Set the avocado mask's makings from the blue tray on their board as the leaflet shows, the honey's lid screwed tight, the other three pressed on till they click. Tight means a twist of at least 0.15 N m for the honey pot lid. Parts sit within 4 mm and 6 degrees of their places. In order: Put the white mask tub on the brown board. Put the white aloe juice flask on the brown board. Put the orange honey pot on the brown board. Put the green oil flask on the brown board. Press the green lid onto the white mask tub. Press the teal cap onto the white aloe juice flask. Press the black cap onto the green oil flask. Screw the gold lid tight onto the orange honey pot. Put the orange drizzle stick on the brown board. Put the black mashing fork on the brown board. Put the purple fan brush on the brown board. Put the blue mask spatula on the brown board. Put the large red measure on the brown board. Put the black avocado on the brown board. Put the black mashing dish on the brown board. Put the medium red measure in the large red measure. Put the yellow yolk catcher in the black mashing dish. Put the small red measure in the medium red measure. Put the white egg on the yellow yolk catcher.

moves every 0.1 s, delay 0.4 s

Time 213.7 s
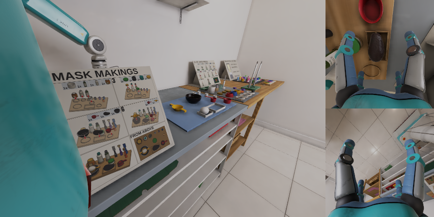C525 R628485207500600501436499577126t500427623i572500623m500572623r428500623e609450140 L437540380500600501600500510126t500572623i572500623m500428623r428500623e399450330 E550525

L559485515e541508526
L561493515
L561503515500499500500
L558517515
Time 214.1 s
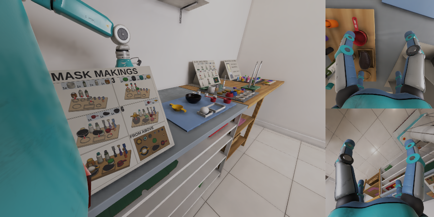C525 R628485207500600501436499577126t500427623i572500623m500572623r428500623e609450140 L463531386500600501599500511126t500572623i572500623m500428623r428500623e411454341 E550525

L554526514
L551531513500500499500
L543528511
L533522508
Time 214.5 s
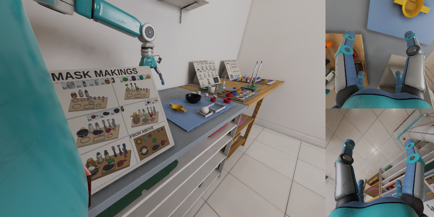C525 R628485207500600501436499577126t500427623i572500623m500572623r428500623e609450140 L489533393499600500599501512126t500572623i572500623m500428623r428500623e433460351 E550525

R499498500 L520513505
L507505502
hold
hold
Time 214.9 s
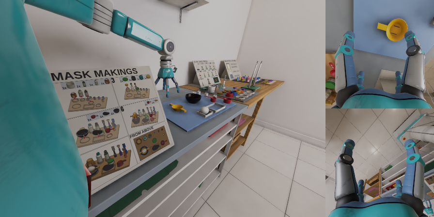C525 R628485207500600501436500577126t500427623i572500623m500572623r428500623e609450139 L508545398500600500599500512126t500572623i572500623m500428623r428500623e454471354 E550525

hold
hold
hold
hold
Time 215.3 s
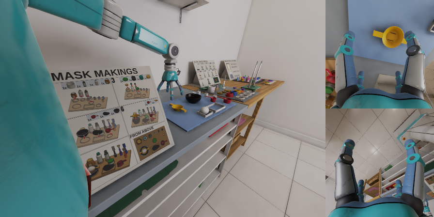C525 R629485207500600501436500577126t500427623i572500623m500572623r428500623e609450140 L510547399500600500599500512126t500572623i572500623m500428623r428500623e457472354 E550525

hold
R499498498 L500497499 B503500500
B513500500
B527500498
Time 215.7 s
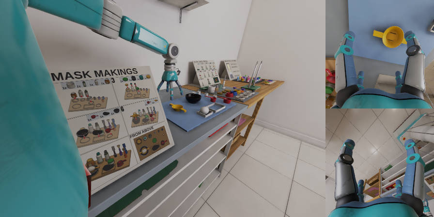C525 R629485207500600501436499577126t500427623i572500623m500572623r428500623e609450140 L510547399500600501599500512126t500572623i572500623m500428623r428500623e457472354 E550525

B540500497
B550500497
B557500496
R499498499 L499498499 B560500496
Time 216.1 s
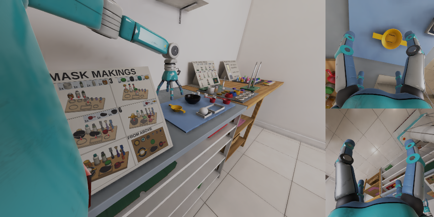C525 R628484207501600501436499577126t500427623i572500623m500572623r428500623e610451140 L510546399500600501599499512126t500572623i572500623m500428623r428500623e458472354 E550525

B559500496
B553499496
B542499497
B529499501
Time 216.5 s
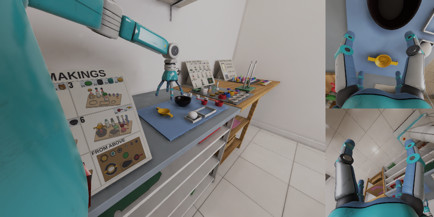C525 R628485207500600501436500577126t500427623i572500623m500572623r428500623e609450139 L510547399500600501599500512126t500572623i572500623m500428623r428500623e457472354 E550525

B515499504
hold
hold
hold
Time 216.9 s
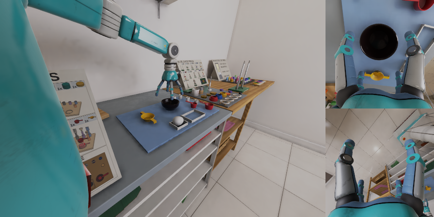C525 R628485207500600501436499577126t500427623i572500623m500572623r428500623e609450139 L510547398500600500599500512126t500572623i572500623m500428623r428500623e456472353 E550525

hold
hold
hold
hold
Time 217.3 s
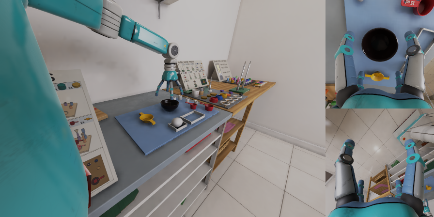C525 R628485207500600501436499577126t500427623i572500623m500572623r428500623e609450140 L510547399500600501599500512126t500572623i572500623m500428623r428500623e457472354 E550525

hold
hold
L500510501
L501521501
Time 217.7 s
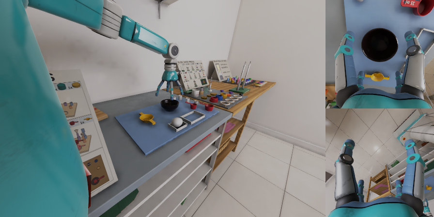C525 R628485207500600501436499577126t500427623i572500623m500572623r428500623e609450140 L510547399500600501599500512126t500572623i572500623m500428623r428500623e457472354 E550525

L501526501499500501500
L501524501
L501518500
L500512500
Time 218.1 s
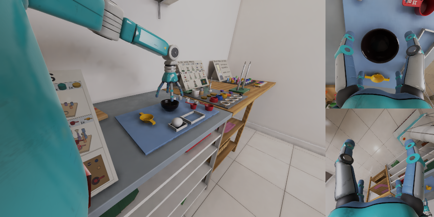C525 R629485207500600501436499577126t500427623i572500623m500572623r428500623e609450140 L510552399500600501599500512126t500572623i572500623m500428623r428500623e458475353 E550525

L499505500
hold
hold
Lt500496500i496500500m500504500r504500500
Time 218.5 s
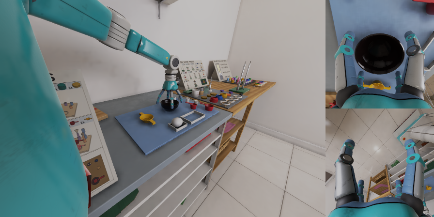C525 R629485207500600501436499577126t500427623i572500623m500572623r428500623e609450139 L511561399499600500599501512126t500572623i572500623m500428623r428500623e462481353 E550525

Lt500488500i488500500m500512500r511500500
Lt500488500r511500500
Lt500490499i490500499m500510499r510500499
Lt500494499i491500499m500509499r509500499
Lt500497500i496500500m500504500r503500500
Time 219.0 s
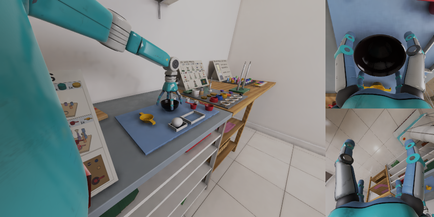C525 R629485207500600501436499577126t500427623i572500623m500572623r428500623e609450139 L510561399499600500599501512121t500567624i567500624m500434624r433500624e462481353 E550525

Lt500504501i497500501m500504501r503500501
Lt500496502i486500501m500514501r514500501
L500496500t500488502i476500500m500524500r524500500
L500486500t500484501i472500498m500527498r528500498
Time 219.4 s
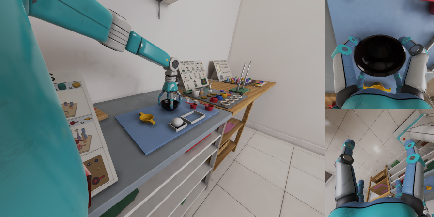C525 R629485207500600501436499577126t500427623i572500623m500572623r428500623e609450139 L510561399499600500599501512103t500559623i558500623m500443623r442500623e462481353 E550525

L496473498
L479467494
L460468490501501499500
L444477486
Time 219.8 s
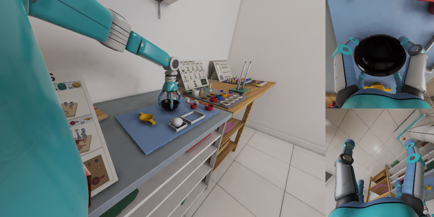C525 R629485207500600501436500577126t500427623i572500623m500572623r428500623e609450139 L511560399499600500599501512101t500559624i556500623m500445624r444500624e462480353 E550525

L437485484500501500500
L435490483
L435490483
L435489483500501500500
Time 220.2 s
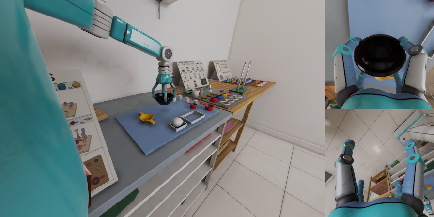C525 R629485207500600501436499577126t500427623i572500623m500572623r428500623e609450139 L496548396500600501599500511101t500558624i556500623m500445623r444500624e442469353 E550525

L435489483
L436490483
L436490483499501500500
L437490484
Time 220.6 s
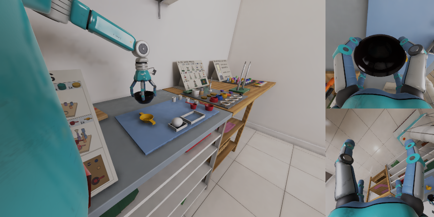C525 R629485207500600501436499577126t500427623i572500623m500572623r428500623e609450139 L468544388499600501600500510100t500558624i556500623m500445623r444500624e418460345 E550525

L440490485500501500500
L451492487e478488473
L465494491e485493481
R500499500 L482496495
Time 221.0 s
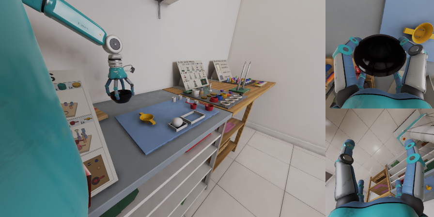C525 R629485207500600501436499577126t500427623i572500623m500572623r428500623e609450140 L441541381500600500600500509100t500558624i556500623m500445623r444500624e401451332 E550525

hold
hold
hold
hold
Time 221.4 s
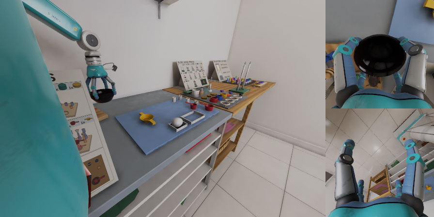C525 R629485207500600501436499577126t500427623i572500623m500572623r428500623e609450140 L425539377500600501600500508100t500558624i556500623m500445623r444500624e395447323 E550525

hold
hold
L500498500
hold
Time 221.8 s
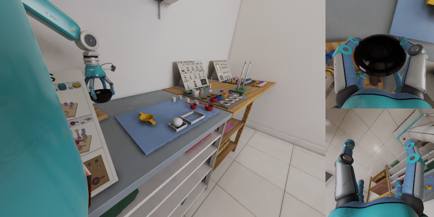C525 R629485207500600501436500577126t500427623i572500623m500572623r428500623e609450140 L425539377500600500600500508100t500558624i556500623m500445623r444500624e395447323 E550525

L500498500
hold
hold
B498500500
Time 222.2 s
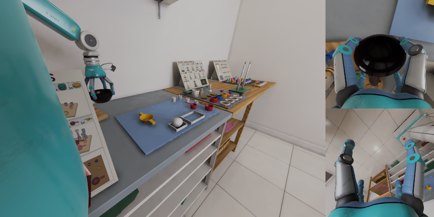C525 R629485207500600501436500577126t500427623i572500623m500572623r428500623e609450140 L425539377500600500600500508100t500558624i556500623m500445623r444500624e395447324 E550525

B490500501
B479500502
B468500501
B457501498
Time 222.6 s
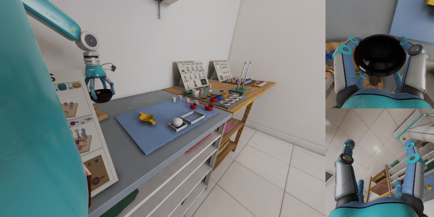C525 R629485207500600501436500577126t500427623i572500623m500572623r428500623e609450139 L425539377500600500600500508100t500558624i556500623m500445623r444500624e395447323 E550525

B449501498
B442501500
B437501502
B434501503
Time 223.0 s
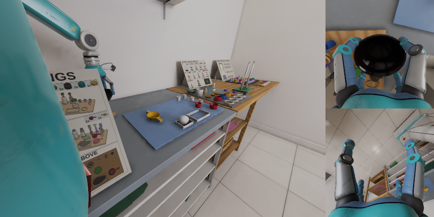C525 R628485207500600501436500577126t500427623i572500623m500572623r428500623e609450139 L425539377500600500600500508100t500558624i556500623m500445623r444500624e394447323 E550525

Lt500487501i473499498r527499498 B433501505
Li473499498r527499498 B435501506
Li473499498r527499498 B438501507
Li473499498r527499498 B444501507
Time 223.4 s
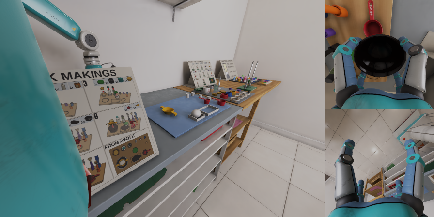C525 R629485207500600501436500577126t500427623i572500623m500572623r428500623e609450139 L425539377500600500600500508100t500558624i556500623m500445623r444500624e395447323 E550525

Li473499498r527499498 B452501507
Li473499498r527499498 B461501506
Li473499498r527499498 B471501506
Li473499498r527499498 B483501504
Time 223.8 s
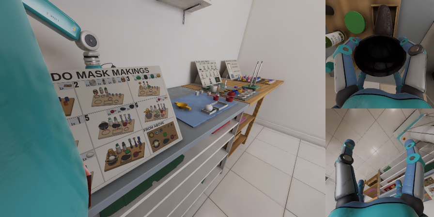C525 R629485207500600501436500577126t500427623i572500623m500572623r428500623e610451140 L425539377500600501600500508101t500559624i556500623m500445623r444500624e395447324 E550525

Li473499498r527499498
Li473499498r527499498
Li473499498r527499498
Li473498498r527498498
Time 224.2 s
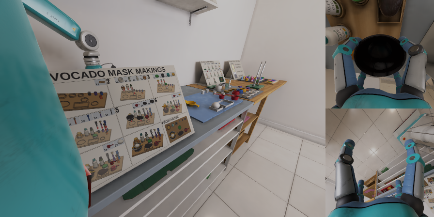C525 R628485207501600501436499577126t500427623i572500623m500572623r428500623e610451140 L425539377500600501600500508101t500559624i556500623m500445623r444500624e395447324 E550525

Li473498498r527498498
Li473498498m501526498r527498498
Li473498498m501526498r527498498
Li473498498m501526498r527498498
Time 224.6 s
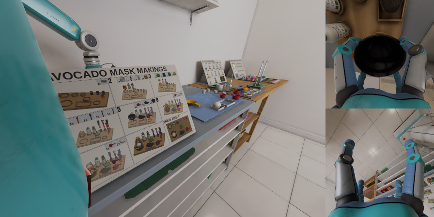C525 R629485207500600501436500577126t500427623i572500623m500572623r428500623e609451140 L425539377500600500600500508101t500559624i556500623m500445623r444500624e395447324 E550525

Li473498498m501526498r527498498
Li473498498m501526498r527498498
L500502500i473498499m501526498r527498499 B500500500
L499510499i473498499m501526498r527498499
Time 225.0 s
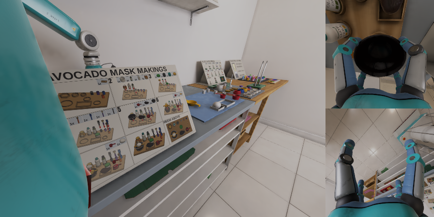C525 R629485207500600501436500577126t500427623i572500623m500572623r428500623e609450139 L425539377500600500600500508101t500559624i556500623m500445623r444500624e395447324 E550525

L497519498i473498498m501526498r527498498
L496528497i473498498m501526498r527498498
L496531498499500500500i473498498m501526498r527498498
L498526499i473498498m501526498r527498498
